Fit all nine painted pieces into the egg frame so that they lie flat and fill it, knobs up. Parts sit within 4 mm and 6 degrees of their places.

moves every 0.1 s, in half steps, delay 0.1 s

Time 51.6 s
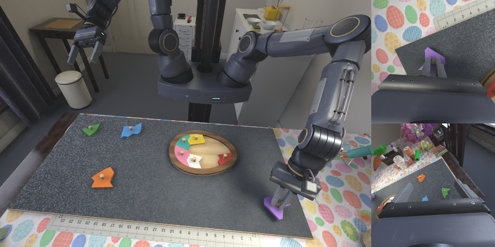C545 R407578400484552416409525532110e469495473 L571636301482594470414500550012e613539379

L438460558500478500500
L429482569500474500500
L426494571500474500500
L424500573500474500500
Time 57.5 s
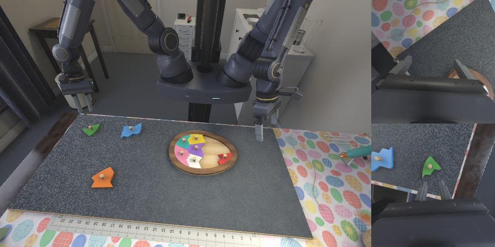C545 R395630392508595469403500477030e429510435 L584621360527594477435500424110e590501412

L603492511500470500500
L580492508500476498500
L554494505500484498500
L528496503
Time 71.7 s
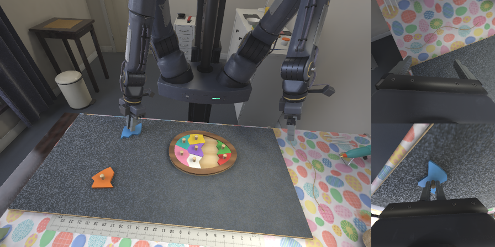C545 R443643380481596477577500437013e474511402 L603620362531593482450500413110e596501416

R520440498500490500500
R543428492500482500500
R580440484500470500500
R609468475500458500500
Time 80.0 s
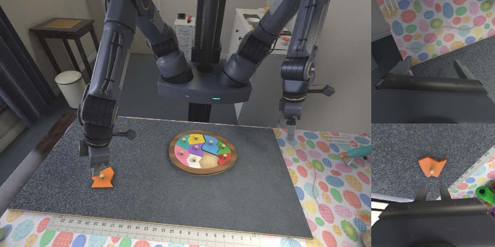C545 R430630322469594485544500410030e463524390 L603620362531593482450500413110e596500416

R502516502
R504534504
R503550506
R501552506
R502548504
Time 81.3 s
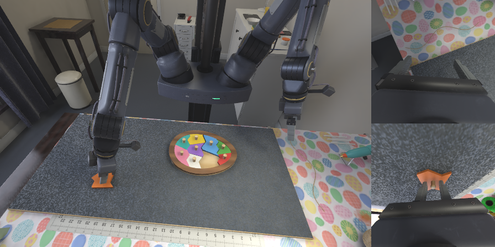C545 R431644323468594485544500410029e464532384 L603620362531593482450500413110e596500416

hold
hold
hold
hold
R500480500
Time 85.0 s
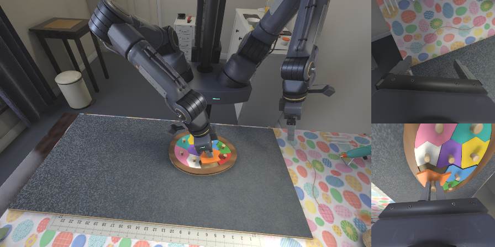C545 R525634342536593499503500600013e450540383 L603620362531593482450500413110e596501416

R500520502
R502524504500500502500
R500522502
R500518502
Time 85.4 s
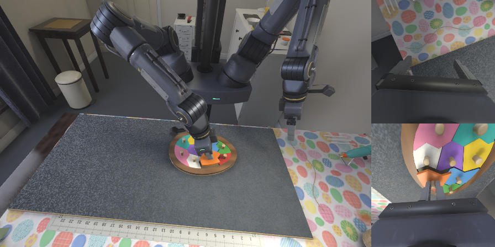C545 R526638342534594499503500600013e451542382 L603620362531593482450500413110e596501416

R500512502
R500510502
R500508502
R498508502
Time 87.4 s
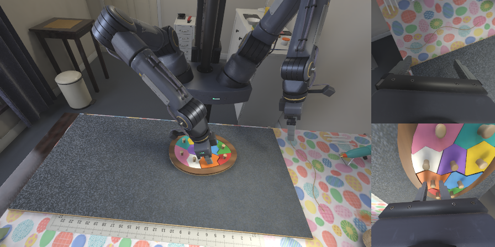C545 R525638342534594498504500600030e451541382 L603620362531593482450500413110e596501416

R492416519500512500540
R487408533500522500540
R481416546500532500540
R476428556500538500540
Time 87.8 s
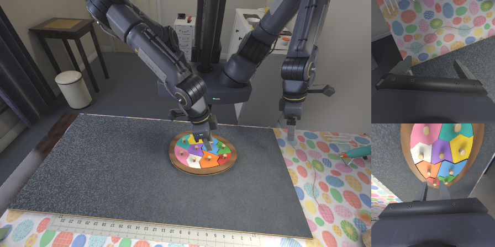C545 R523622348534594493519501598044e449527393 L603620362531593482450500413110e596501416

R474438556500538500540
R476448554502536500540
R477454550502534500538
R482464540500528500500
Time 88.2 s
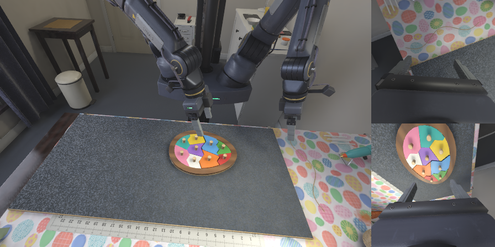C545 R518610359531594485544500590101e448512408 L603620362531593482450500413110e596501416

R487476529500518500500
R494486516
hold
R500498500500500500500
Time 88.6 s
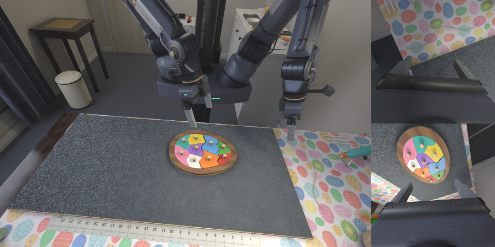C545 R516607363529594482551500586110e448509414 L603620362531593482450500413110e596501416

hold
R500500502
hold
hold
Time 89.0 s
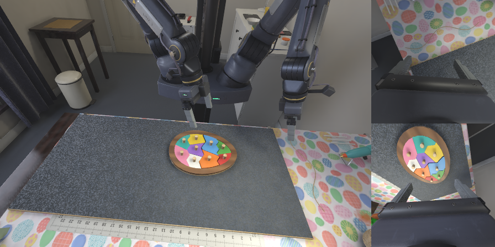C545 R516607363529594482551500586110e448509414 L603620362531593482450500413110e596501416

hold
hold
hold
hold
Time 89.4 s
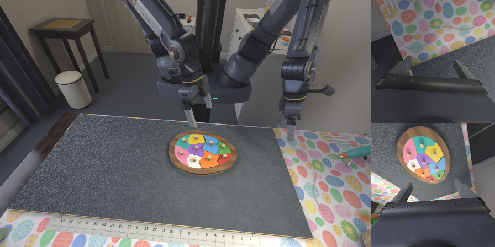C545 R516607363529594482551500586110e448509414 L603620362531593482450500413110e596501416

done
